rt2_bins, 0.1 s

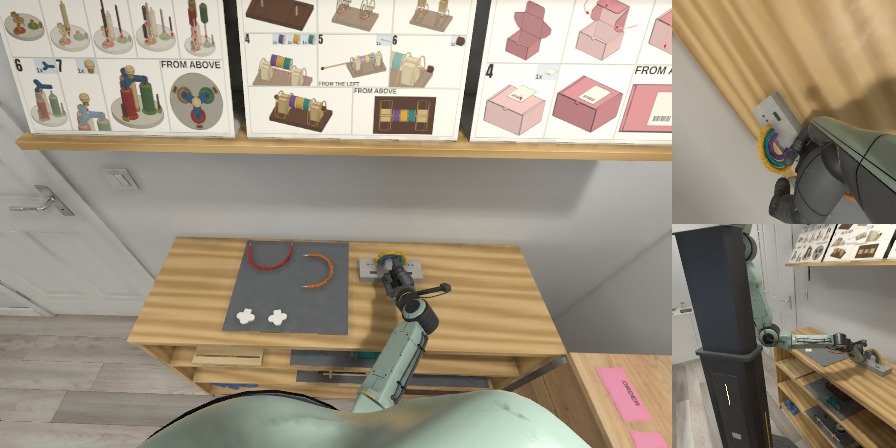R 393 -537 133, 90 -43 3, -3 -13 -99, 10, tips 22 36 128, 23 77 130, 8 53 88, -13 48 79. Base. Head -40 49. Camera 90 -50 954, 50 -41 -76, -64 -77 0

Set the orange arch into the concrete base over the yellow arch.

0 131 131 132 114 136 146 228 128 128 128 128 128 128 127 128 128 128 128 128 128 128 128 128 128
